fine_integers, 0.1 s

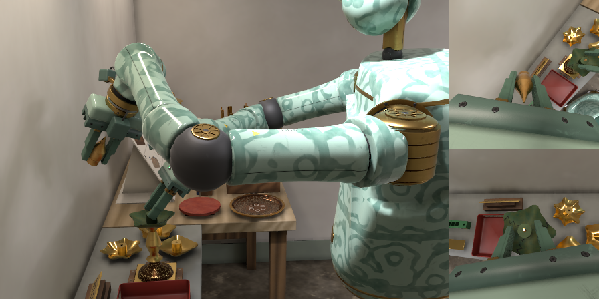R 567 -30 186, 55 30 -78, 48 -88 0, 39. L 612 139 377, 54 -9 -84, -70 -60 -39, 29. Base. Camera 161 1074 714, 19 -93 -31, -98 -20 -2
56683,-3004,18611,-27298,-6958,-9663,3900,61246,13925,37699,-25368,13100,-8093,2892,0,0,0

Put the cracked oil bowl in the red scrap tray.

56641,-2993,17647,-27294,-6946,-9694,3900,61220,13917,37762,-25366,13097,-8100,0,-5,9,1
